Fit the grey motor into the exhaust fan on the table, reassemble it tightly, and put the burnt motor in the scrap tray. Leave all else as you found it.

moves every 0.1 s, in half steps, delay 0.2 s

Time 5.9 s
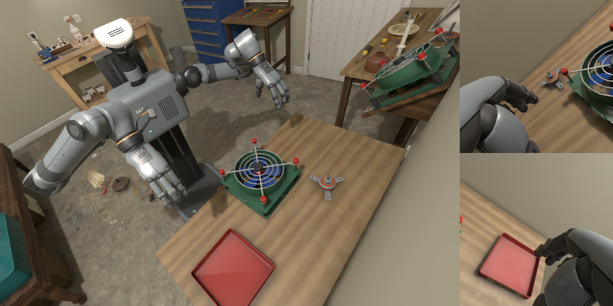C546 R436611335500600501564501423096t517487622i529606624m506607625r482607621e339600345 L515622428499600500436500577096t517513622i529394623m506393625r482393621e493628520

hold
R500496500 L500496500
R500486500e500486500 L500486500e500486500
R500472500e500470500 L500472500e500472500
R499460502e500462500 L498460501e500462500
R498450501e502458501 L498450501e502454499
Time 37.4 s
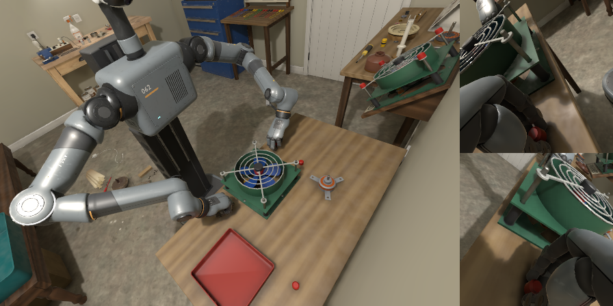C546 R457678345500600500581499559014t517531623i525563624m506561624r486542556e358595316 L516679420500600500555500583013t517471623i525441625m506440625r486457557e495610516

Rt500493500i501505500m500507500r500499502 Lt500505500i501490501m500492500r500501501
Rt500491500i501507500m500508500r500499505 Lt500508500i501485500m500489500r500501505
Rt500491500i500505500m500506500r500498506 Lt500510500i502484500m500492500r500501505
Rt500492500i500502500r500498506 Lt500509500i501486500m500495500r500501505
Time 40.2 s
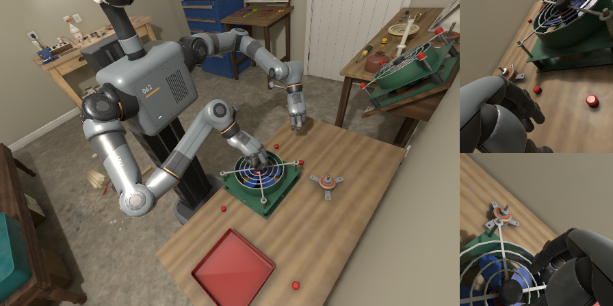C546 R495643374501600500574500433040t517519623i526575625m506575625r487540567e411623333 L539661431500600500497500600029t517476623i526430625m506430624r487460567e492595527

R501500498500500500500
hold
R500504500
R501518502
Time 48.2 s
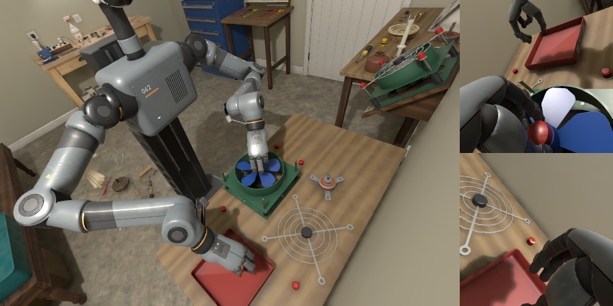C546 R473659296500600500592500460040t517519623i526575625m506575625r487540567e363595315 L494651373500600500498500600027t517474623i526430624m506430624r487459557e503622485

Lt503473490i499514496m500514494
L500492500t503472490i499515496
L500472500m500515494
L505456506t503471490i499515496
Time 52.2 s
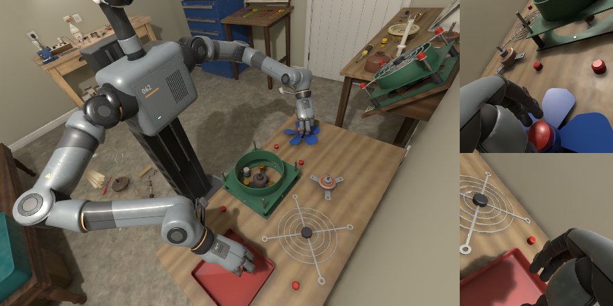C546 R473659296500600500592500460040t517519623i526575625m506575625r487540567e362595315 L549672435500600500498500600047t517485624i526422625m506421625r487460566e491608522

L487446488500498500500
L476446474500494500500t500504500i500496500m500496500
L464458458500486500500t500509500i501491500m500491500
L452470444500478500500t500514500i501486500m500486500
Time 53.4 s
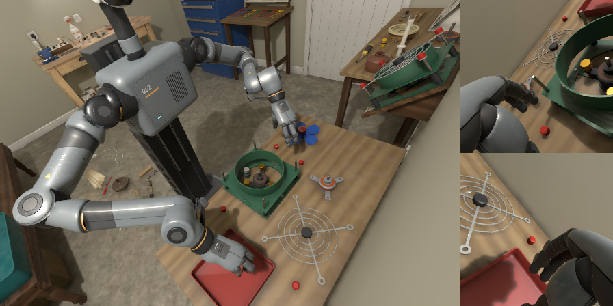C546 R473659296500600500592500460040t517519623i526575624m506575625r487540567e362595315 L522649404501600501460500592096t517513622i529395623m506393624r487460566e494613515

L440486428499476502500
L439496430500476500500
L438506428500474500500
L439512430498474499500
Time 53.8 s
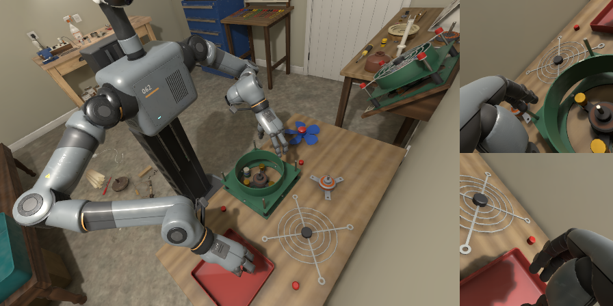C546 R473659296499600500592500460040t517519623i526575625m506575625r487540567e362595315 L508645388500600500443500582096t517513622i529394623m506393625r487460566e498623498

L450514444500478500500
L464516460500484500500
L480524477
L491528489
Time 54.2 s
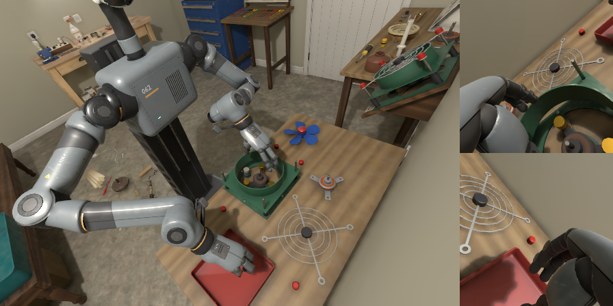C546 R473659296500600500592500460040t517519623i526575624m506575625r487540567e362595315 L495647374500600501429500571096t517513622i529394623m506393625r487460566e496631477

L495518496
hold
L500500500
hold
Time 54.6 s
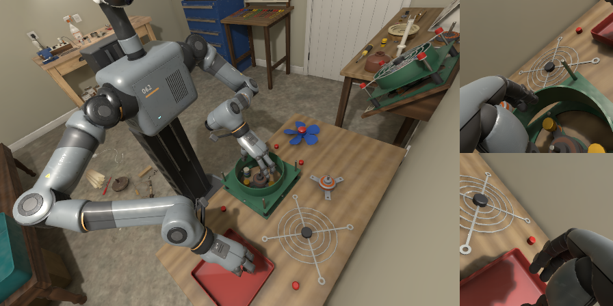C546 R473659296500600500592500460040t517519623i526575625m506575625r487540567e362595315 L493652372500600500428500569096t517513622i529394623m506393625r487460566e494633474

hold
Lt500501500i500498500
Lt500507497i501491496m500495497r500500508
Lt500516492i502483490m500487492r500488532
Lt500520487i502481487m500482487r496448547
Lt500517487i502483486m500483487r493420531
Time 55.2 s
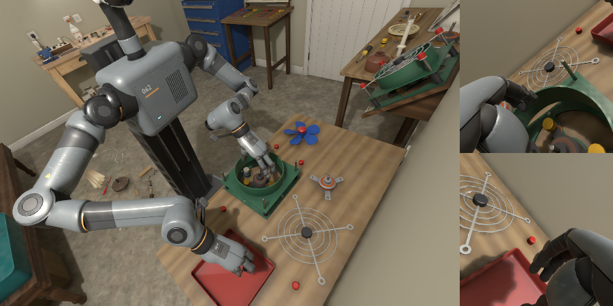C546 R473659296500600500592500460040t517519623i526575625m506575625r487540567e362595315 L493652372500600500428500569096t517517620i530390622m506390623r487460572e494632474

Lm500488490r493424503
hold
Li500499498r498483491
Lt500499500i500502501m500500501r500497499
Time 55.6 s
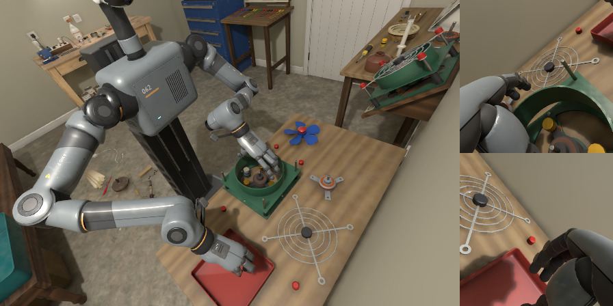C546 R473659296500600500592500460040t517519623i526575625m506575625r487540567e362595315 L493652372500600500428500570096t517537606i532371607m506370608r480378609e494632474

Lt500494505i499508507m500506506r501507506
L500502500t500491509i499511510m500512510r501511509
Lt500491509i500501501m500502501r501505504
L500502500t500484509i500509504m500507502r500504504
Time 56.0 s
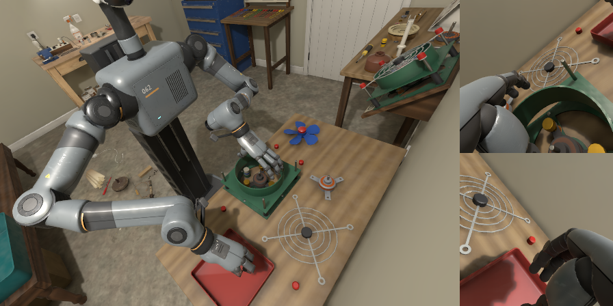C546 R473659296500600500592500460040t517519623i526575624m506575625r487540567e362595315 L493652372500600500428500570096t517535608i531373609m506370609r480372607e494632474

L500502500t500500499i500504502m500504503
L500504500t500502498i499504504m500505505r500504502
L500516500500498500500t500505497i500500501m500501502r500501500
L500536500
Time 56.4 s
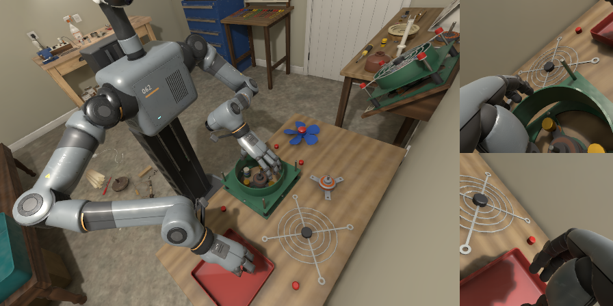C546 R473659296500600500592500460040t517519623i526575625m506575625r487540567e362595315 L493652372500600500428500570096t517523617i530382616m506380616r481380614e494633474

L500550500
L499556502t500502499
L499548502
L500534500t500502499i500499499
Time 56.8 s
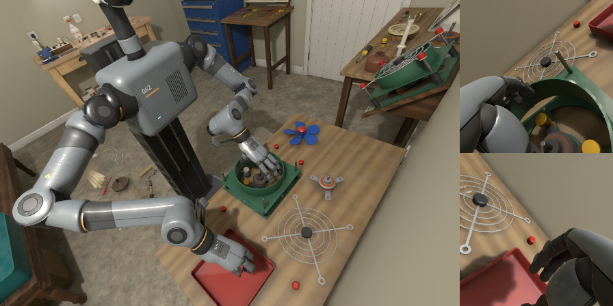C546 R473659296500600500592500460040t517519623i526575625m506575625r487540567e362595315 L493661372500600500428500569096t517524617i530382616m506381617r481381613e492634476

L500520500t500505496i501493495m500494495r499494495
L500510500t500510492i501488490m500488490r499489491
Lt500511491
L500502500
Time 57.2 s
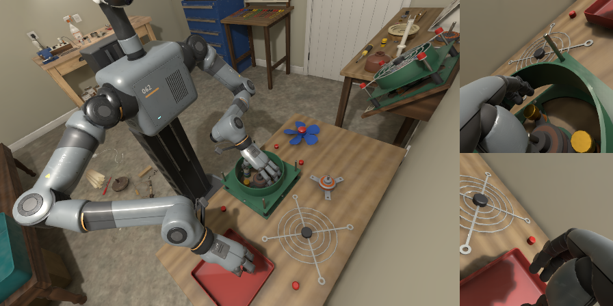C546 R473659296500600500592500460040t517519623i526575625m506575625r487540567e362595315 L493667372500600500427500569096t517524616i531378613m506377614r480377611e490635478

Lt500508492m500495496r499494495
L502500501t501509491m500495496r499494495
Lt501511490m500494496r499493495
L501500498t501512490i500498499m500493496r499492495
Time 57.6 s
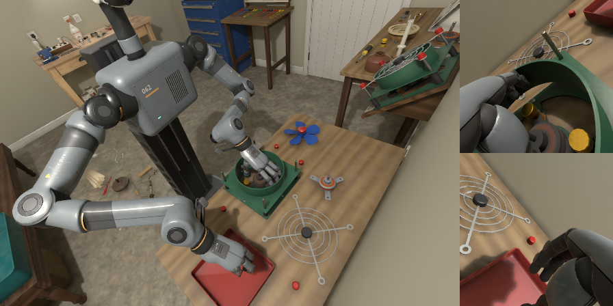C546 R473659296500600500592500460040t517519623i526575625m506575625r487540567e362595315 L493668372501600500427501569096t516529612i532371607m506373609r480374607e490635478

Lt501514489m500493496r499491494
L502498499t501515488m500492496
L502498499501500502500t502517486r499490493
Lt502518484i500498498m500492495
Lt502519483m500492495r499489492
Lt502520481m500491494r499488491
Lt502522480i500497498
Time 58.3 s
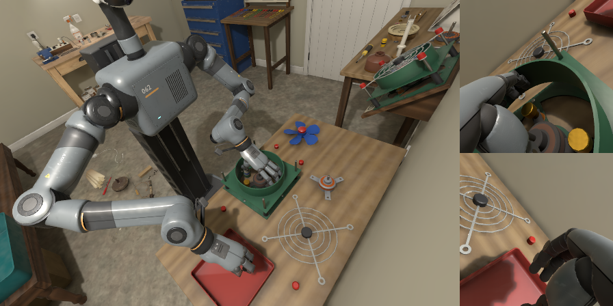C546 R473659296500600500592500460040t517519623i526575625m506575625r487540567e362595315 L493668372501600500427501569096t516529612i532371607m506371609r480373606e490635478

Lt503523479r499487490
Lt503524477m500490493r499486490
Lt503525476r498485489
Lt503526474m500489493r498485488
Lt504526473m500489492r498484487
Li500496498m500488492
Lt505526472r498483486
L500498500t505527472i500496497m500487491r498482485
L498496499t505527471
L498494499r498481484
L498492501t506527470i501495496m500487490r498481483
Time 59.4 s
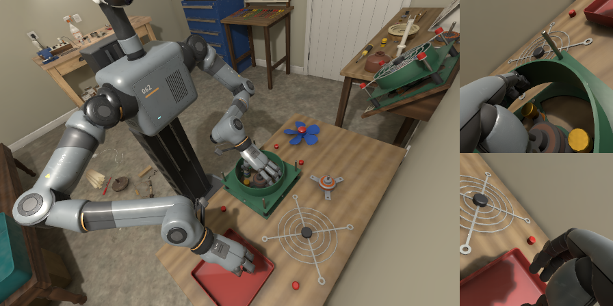C546 R473659296500600500592500460040t517519623i526575625m506575625r487540567e362595315 L493668372501600500427501569096t516529612i532371607m506371609r480373607e490636478

L498488501m500486490r498480482
L500486500
L500484500t507528469m500486489r498479481
L498486499t507528469m500486489r498479480
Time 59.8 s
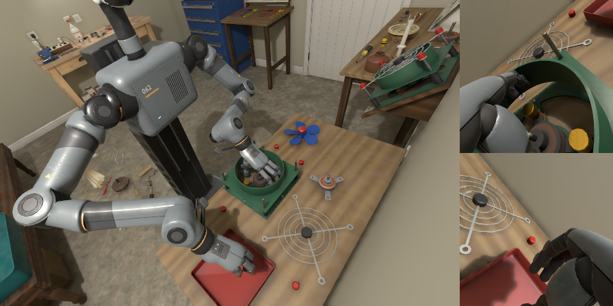C546 R473659296500600500592500460040t517519623i526575625m506575625r487540567e362595315 L493667372500600500427500569096t516529612i532371607m506371609r480373606e490635477

L498486499t507528469m500485489r498478480
L500486500t507528468r498478479
L499484502m500485489r497477478e509494498
L499486502t507529467i501495496
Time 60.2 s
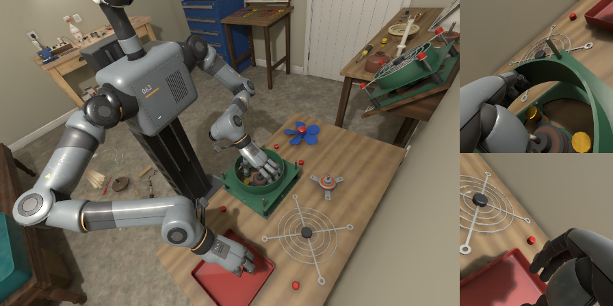C546 R473659296500600500592500460040t517519623i526575625m506575625r487540567e362595315 L493664372500600500427500569096t516529612i532370606m506370608r480372606e490635477

L500486500t508529467r497477477
L500484500t508529467
L498484499t508530466m500485488r497476476
L500486500t508530466
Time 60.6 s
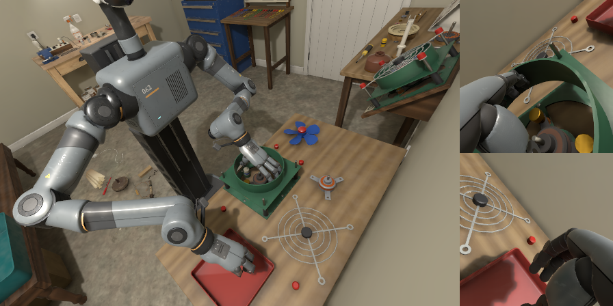C546 R473659296500600500592500460040t517519623i526575625m506575625r487540567e362595315 L493662372500600500427500569096t517528613i532370606m506370608r480372606e492634476

L500486500t508530465r497476475
L500486500t508530465r497475474
L498486499t508530464i500496497
L500484500t508530465r497475473
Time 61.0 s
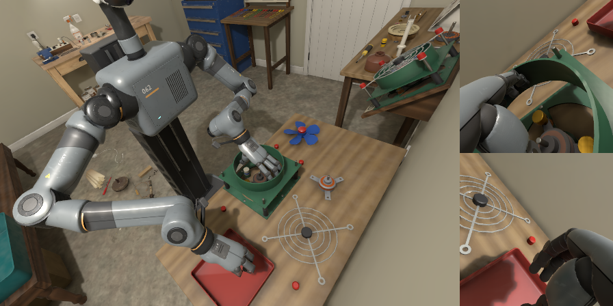C546 R473659296500600500592500460040t517519623i526575624m506575625r487540567e362595315 L493659372500600500428500569096t517528613i532370606m506369608r480372606e492634476

L500484500t509531465
L500486500t509531464i500497498
L500486500t509531464r497475472
L500484500t509531464
